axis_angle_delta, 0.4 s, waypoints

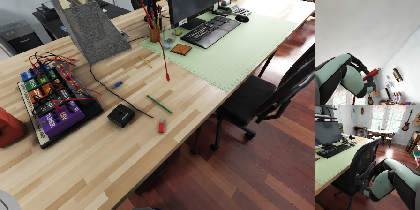R 496 -421 301, 27 58 -77, 91 -42 0, 0, tips 14 34 90, 16 44 91, 6 37 57. L 540 128 602, 19 -96 -23, -38 14 -91, 1, tips 16 -29 90, 16 -48 91, 5 -38 52. Base. Head 16 38. Camera 195 23 480, 59 22 -78, 27 -96 -7

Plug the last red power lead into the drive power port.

right thumb: 0.0 0.1 0.0; index: 0.0 -0.2 -0.1; middle: 0.0 0.0 0.0
left position: 0.0 0.0 0.0; gripper: 0.0; thumb: 0.1 -0.9 -0.4; index: 0.2 0.8 -0.5; middle: 0.0 0.0 0.0
head: -0.1 0.0
